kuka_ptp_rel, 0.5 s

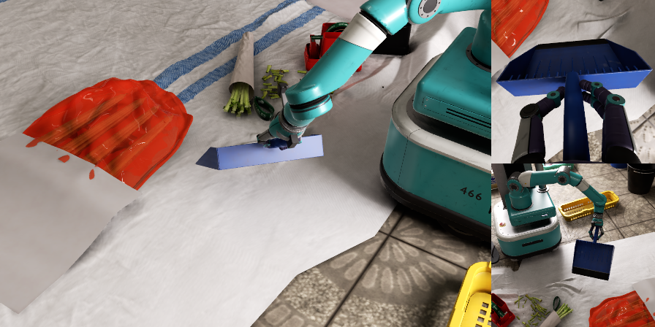R joints -63 72 63 -57 65 -157, 386 380 229, 45 -28 -85, -65 -76 -9, 16, tips 0 -15 121, 10 15 123, -10 15 122. Torso joints 5. Camera -183 1380 1151, 41 -64 -65, -84 -55 1

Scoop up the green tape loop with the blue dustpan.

PTP_REL {A1 9.36, A2 -9.05, A3 13.27, A4 -6.61, A5 -8.84, A6 21.61}
GRIP(0.9)
